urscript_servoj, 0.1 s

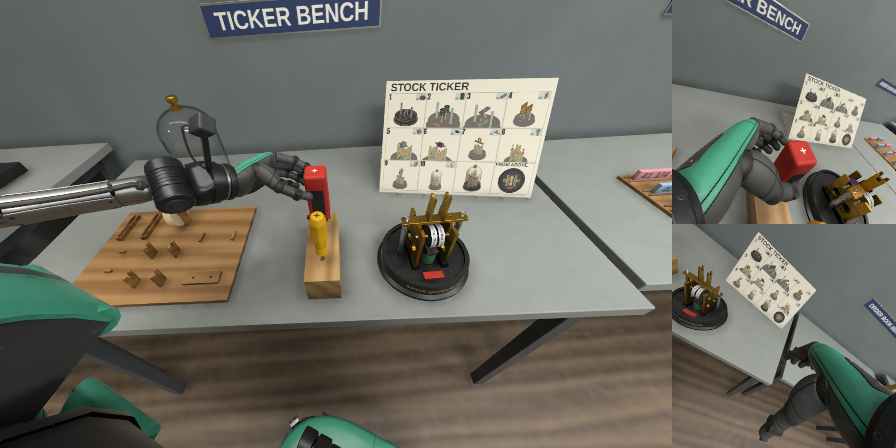R joints 27 66 21 120 83 -100 6, 417 -360 1098, 0 -1 -100, 94 35 0, 96, tips 15 -12 123, 21 106 124, 4 106 125, -13 107 122, -28 104 102. L joints 76 103 -83 133 57 -10 100, 470 256 998, 35 -80 -49, -92 -40 1, 58, tips 15 -10 124, 21 -83 125, 4 -83 125, -12 -84 122, -28 -86 109. Torso joints 230. Base. Head 24 38. Camera 139 35 1283, 62 32 -71, 40 -92 -6
servoj([0.4798, 1.1575, 0.3664, 2.0947, 1.4474, -1.7451, 0.1020]) # right
rq_move(0) # right
set_thumb([0.015, -0.012, 0.123]) # right
set_index([0.021, 0.106, 0.124]) # right
set_middle([0.004, 0.106, 0.125]) # right
set_ring([-0.013, 0.107, 0.122]) # right
set_little([-0.028, 0.104, 0.102]) # right
servoj([1.3224, 1.8062, -1.4483, 2.3203, 0.9912, -0.1827, 1.7443]) # left
rq_move(102) # left
set_thumb([0.015, -0.010, 0.124]) # left
set_index([0.021, -0.083, 0.125]) # left
set_middle([0.004, -0.083, 0.125]) # left
set_ring([-0.012, -0.084, 0.122]) # left
set_little([-0.028, -0.086, 0.109]) # left
set_torso([0.230])
set_base([0.000, 0.000, 0.0000])
set_head([0.4133, 0.6680])

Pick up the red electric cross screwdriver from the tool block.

servoj([0.4791, 1.1569, 0.3677, 2.0952, 1.4474, -1.7459, 0.1019]) # right
servoj([1.4295, 1.7492, -1.5629, 2.3219, 0.7766, -0.2289, 1.9364]) # left
rq_move(101) # left
set_base([0.000, 0.000, -0.0003])
